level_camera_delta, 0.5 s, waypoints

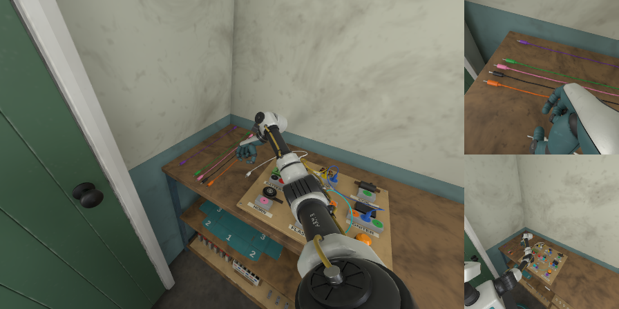R 74 502 611, -12 91 -40, -71 20 67, 12, tips 17 28 106, 17 66 107, 7 44 75, -10 40 66, -22 39 60. Base. Head -41 34. Camera 561, 2 60 80, 100 -4 0

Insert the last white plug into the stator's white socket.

R536542518515485517500t500500500i500500500m500500500r500500500l500500499 B500500500
